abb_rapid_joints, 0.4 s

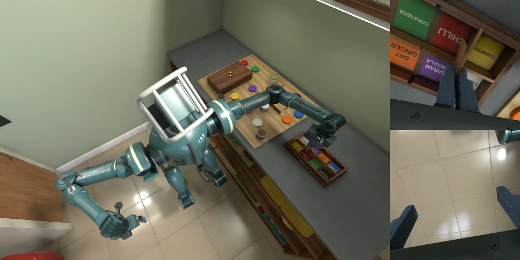R joints 95 111 -89 139 -87 96 -152, 230 -404 33, -1 -1 -100, 0 100 -1, 110. L joints 24 86 -10 88 86 -104 101, 371 563 70, 1 0 -100, -98 -22 -1, 4. Torso joints 266. Base. Camera 450 -91 947, -48 19 -86, 51 86 -10
T_ROB_R: MoveAbsJ [95.0,110.8,-89.1,138.9,-87.3,95.7,-151.9], vmax, fine, tool0;
T_ROB_R: g_MoveTo 110.0;
T_ROB_L: MoveAbsJ [24.2,85.7,-9.7,88.1,85.6,-104.1,101.4], vmax, fine, tool0;
T_ROB_L: g_MoveTo 3.9;
Set_torso [266.3];
Set_base [0.0,0.0,0.0];

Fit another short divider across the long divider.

T_ROB_R: MoveAbsJ [94.9,110.8,-89.3,138.9,-87.5,95.5,-152.0], vmax, fine, tool0;
T_ROB_L: MoveAbsJ [45.3,71.6,-20.0,82.3,72.5,-113.4,90.0], vmax, fine, tool0;
T_ROB_L: g_MoveTo 0.0;
Set_torso [267.4];
